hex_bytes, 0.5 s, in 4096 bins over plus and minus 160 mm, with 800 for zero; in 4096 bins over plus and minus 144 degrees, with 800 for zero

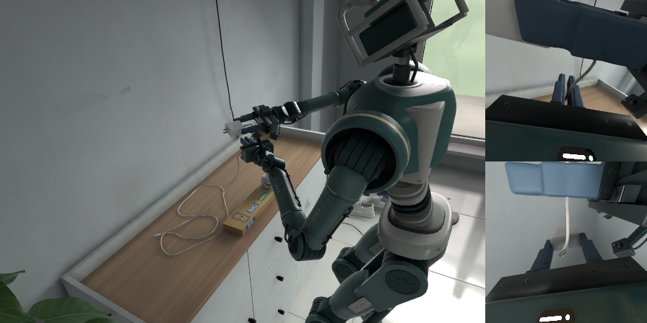R -45 501 1112, -90 1 -44, 43 29 -86, 50. L -38 583 1160, -45 -2 89, 89 3 45, 6. Base. Camera 809, -4 50 86, 100 8 0

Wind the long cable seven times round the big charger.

7FD8017FF7F87F68F9A2779F55981D7FB804908ECF800800800
